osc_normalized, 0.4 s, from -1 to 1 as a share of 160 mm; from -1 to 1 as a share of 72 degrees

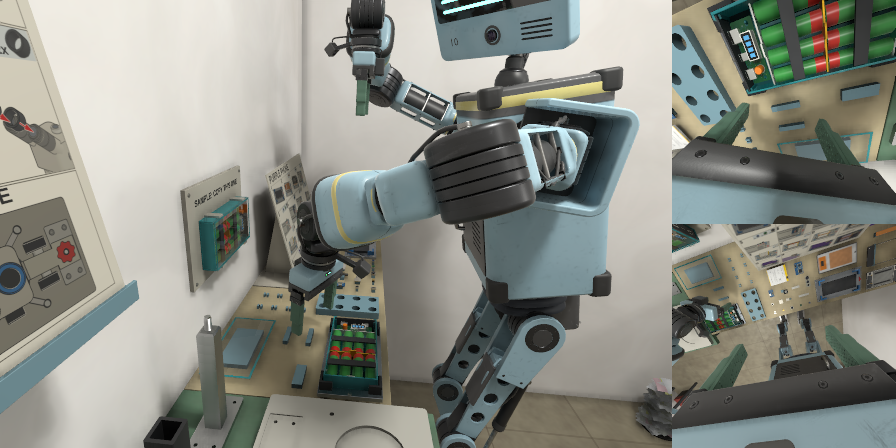R 364 21 447, 0 0 -100, 0 -100 0, 110. L 419 310 61, 8 -11 -99, 43 90 -6, 93. Base. Camera 299 942 458, 12 -94 -31, -99 -14 3

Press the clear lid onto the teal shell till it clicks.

[0.000, 0.000, 0.000, 0.000, 0.000, 0.000, -1.00, 0.349, 0.134, -0.037, -0.080, -0.078, -0.378, -0.78, 0.000, 0.000, 0.000]
